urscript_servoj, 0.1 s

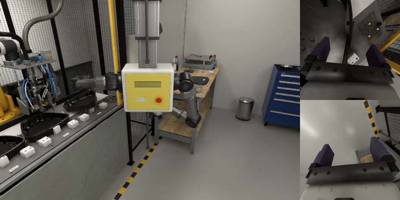R joints 15 21 -54 118 29 -101 110, 310 -44 12, 0 14 -99, 73 67 10, 94. L joints 66 61 -73 60 -93 50 17, 641 589 176, 52 -4 -85, 30 -93 22, 94. Torso joints 442. Base. Camera -1093 -39 837, 91 2 -41, 2 -100 -1
servoj([0.2541, 0.3596, -0.9496, 2.0575, 0.5085, -1.7586, 1.9150]) # right
rq_move(0) # right
servoj([1.1540, 1.0701, -1.2677, 1.0419, -1.6285, 0.8702, 0.2889]) # left
rq_move(0) # left
set_torso([0.442])
set_base([0.000, 0.000, 0.0000])

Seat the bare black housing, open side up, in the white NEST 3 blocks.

servoj([0.2530, 0.3611, -0.9496, 2.0578, 0.5081, -1.7575, 1.9145]) # right
servoj([1.1445, 1.0601, -1.2680, 1.0313, -1.6299, 0.8547, 0.2864]) # left
rq_move(109) # left
set_base([0.000, 0.000, -0.0001])
